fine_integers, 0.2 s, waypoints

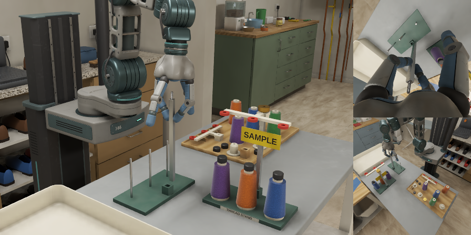R 519 -172 1044, 3 -12 -99, 100 6 2, 6, tips 0 -11 157, 97 0 155, 0 14 157, -98 0 156. Base. Camera 1130 -1015 1398, -55 77 -33, 81 58 1
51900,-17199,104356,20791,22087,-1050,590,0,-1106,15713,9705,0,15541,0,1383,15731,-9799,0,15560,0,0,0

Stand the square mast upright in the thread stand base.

51899,-17557,104347,20852,22082,-1010,0,0,332,14826,9713,0,15535,0,-1109,14137,-9763,0,15577,5,0,10
